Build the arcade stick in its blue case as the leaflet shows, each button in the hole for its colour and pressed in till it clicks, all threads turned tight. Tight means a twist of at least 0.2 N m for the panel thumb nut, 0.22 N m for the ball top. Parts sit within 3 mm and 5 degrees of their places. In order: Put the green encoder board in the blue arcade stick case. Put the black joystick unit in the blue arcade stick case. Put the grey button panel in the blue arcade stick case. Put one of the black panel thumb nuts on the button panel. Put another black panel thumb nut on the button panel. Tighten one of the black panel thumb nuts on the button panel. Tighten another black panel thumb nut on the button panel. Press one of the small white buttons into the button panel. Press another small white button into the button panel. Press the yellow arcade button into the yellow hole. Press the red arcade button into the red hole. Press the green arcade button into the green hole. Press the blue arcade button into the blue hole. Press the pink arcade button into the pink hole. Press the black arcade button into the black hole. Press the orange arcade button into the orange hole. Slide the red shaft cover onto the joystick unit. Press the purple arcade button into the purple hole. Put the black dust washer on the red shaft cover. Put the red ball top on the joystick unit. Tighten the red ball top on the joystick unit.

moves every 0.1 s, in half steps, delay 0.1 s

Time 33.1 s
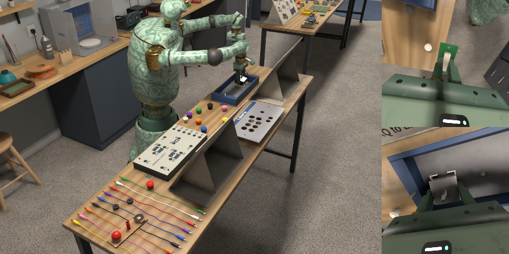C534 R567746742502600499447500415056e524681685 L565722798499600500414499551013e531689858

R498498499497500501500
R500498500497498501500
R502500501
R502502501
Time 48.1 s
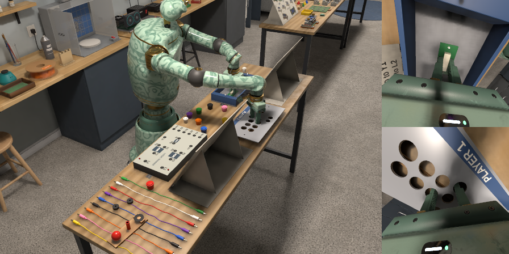C534 R572750633500600500463500593042e501686637 L553751714500600500415500553013e539705785

R498498499500500500490
R498498499500500500490
R500498500500500500490
hold
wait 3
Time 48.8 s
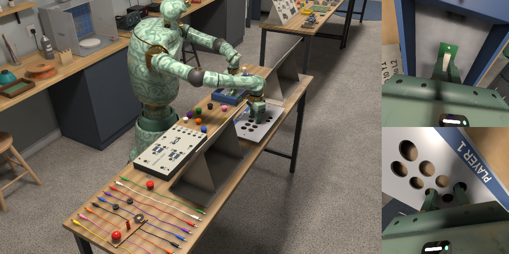C534 R572750633500600500463500593042e501686637 L553751714500600500415500553013e539705785

L499502502500500500513
L499500502
hold
L499494502
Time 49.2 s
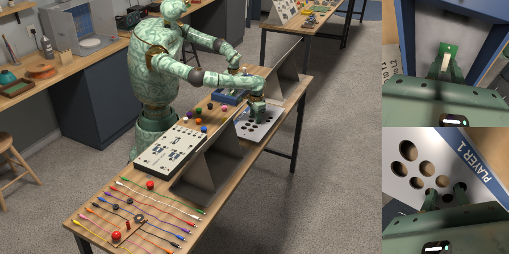C534 R572750633500600500463500593042e501686637 L553751714500600500415500553026e539705785

L501476507
L506452517500500500507
L517438543495494502500e520472547
L528434571489486506506e526476581
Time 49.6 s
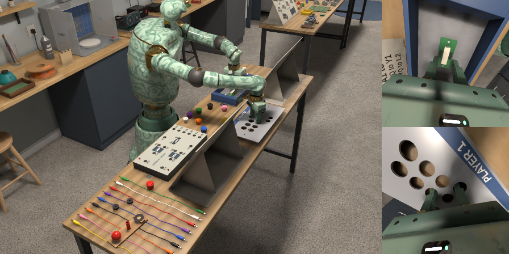C534 R572750633500600500463500593042e501686637 L554744717500600500415500553033e540702786

L533436591486482507500e525478600
L535440596488482508506
L536442598488484508500
L537442597486484507506
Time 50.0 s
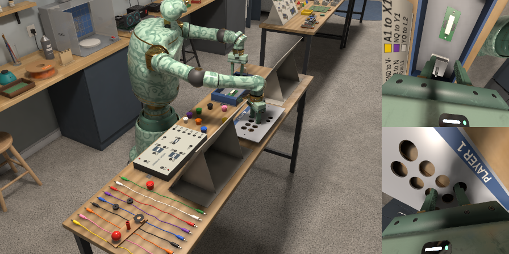C534 R573750633500600500463500593042e501686637 L561731736496599490409500542045e545697806

L538440599487484506500
L537442597487484506509
L538444595487484506500e483484581
L535446591487484506500
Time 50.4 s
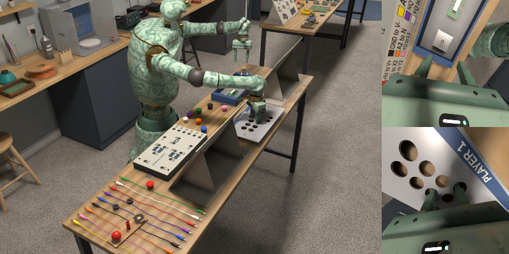C534 R573750633500600500463500593042e501686637 L570719757494597479405501530060e544691827

L528464571490488504500
L519482549493492501500
L508494523
L501498507500498500500
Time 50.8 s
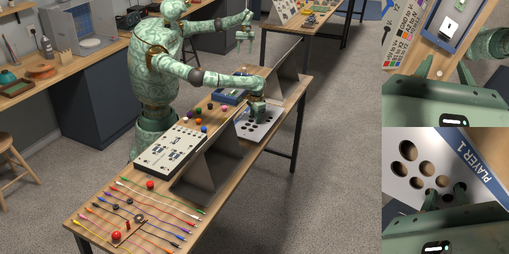C534 R572750633500600500463500593042e501686637 L575712770493596471403500523060e541689839

hold
hold
hold
R492474503
R484450509
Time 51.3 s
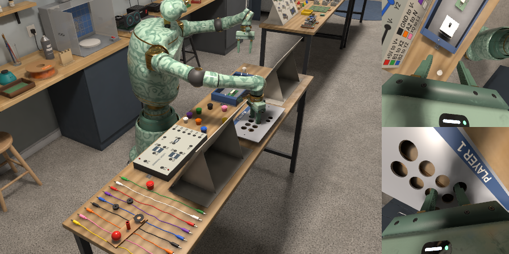C534 R572750633500600500463500593042e501686637 L575712770493596471403500522060e540689840

R462440526e458476464
R435448543
R419466552
R413482556
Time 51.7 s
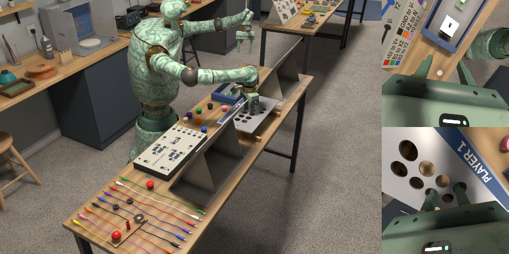C534 R563739639501600499463501593042e493681629 L575712770493596471403500522060e541689840

R411492557
R411496557504500501500
R411496557
R413496560
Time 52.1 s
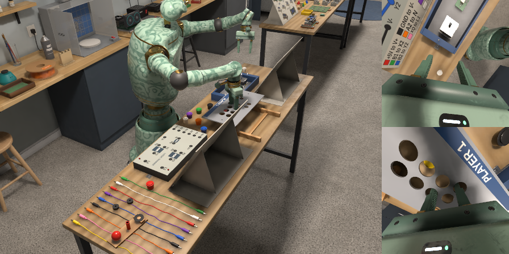C534 R544738651501600500463501593042e480680621 L575712770493596471403500522060e541689840

R422494570
R438492581
R466488592
R494486601
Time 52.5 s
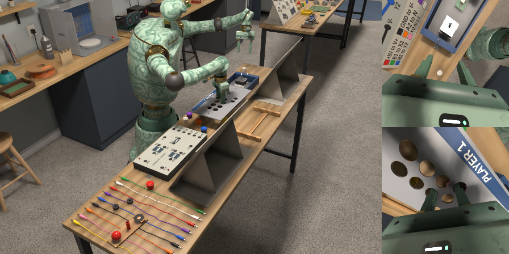C534 R529737667501600499463501593042e475681619 L575712770493596471403500522060e541689840

R520484601
R537482597
R544482595
R545482593
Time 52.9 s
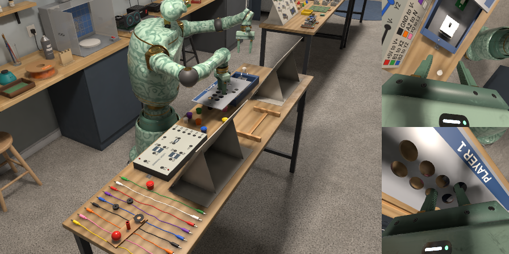C534 R535734687500600499463501593042e490680628 L575712770493596471403500522060e541689840

R538484582
R530486564
R516490536
hold
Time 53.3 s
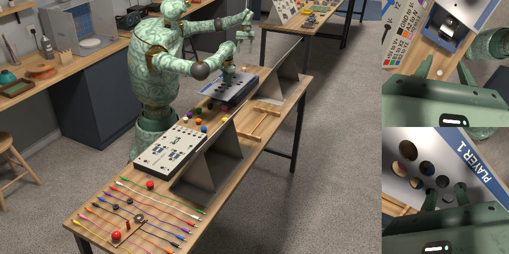C534 R542731702500600499463501593042e505679640 L575712770493596471403500522060e541689840

R499498502
hold
hold
R499496502
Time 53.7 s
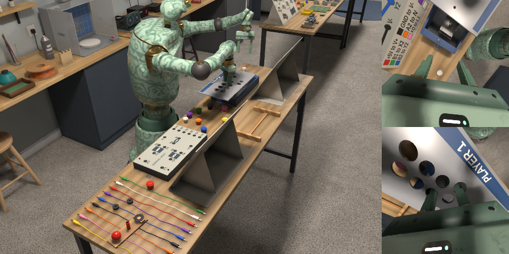C534 R543732703500600500463500593042e506679641 L575712770493596471403500522060e541689840

hold
hold
R513498522
R529498546
R539498559500498500500
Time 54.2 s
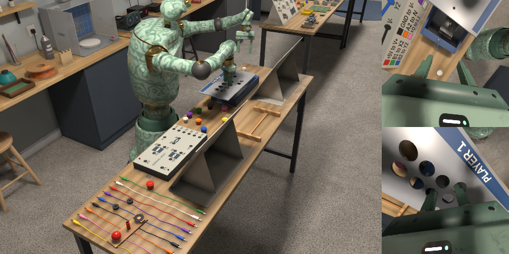C534 R544732704500600500463500593042e507679643 L575712770494596471403500522060e541689840

R540498561501496498500
R538498561
R535500557501498498500
R526510538
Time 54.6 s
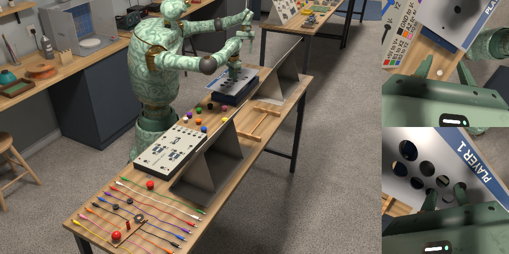C534 R553732717500600500462500592042e515679656 L575712770494596471403500522060e541689840

R512520518
R502524505
R499522502
R497514501
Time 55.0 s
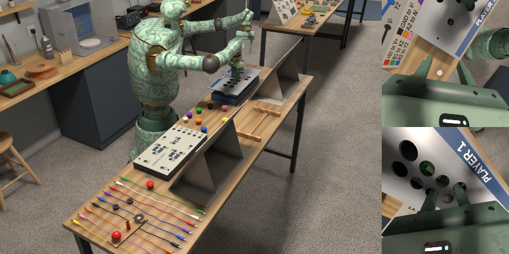C534 R556736722500600500461500592042e518681662 L575712770493596471403500522060e541689840

hold
hold
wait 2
R498498499
R496500499
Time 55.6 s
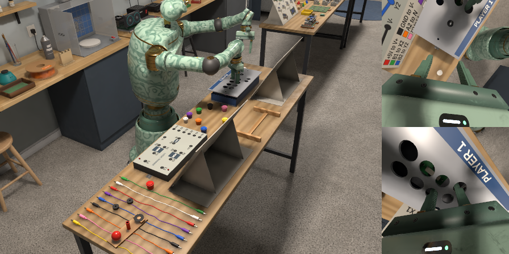C534 R556738723500600500461500592042e518682662 L575712770493596471403500522060e541689840

R496504499
R497506501
R497506501
R497506501
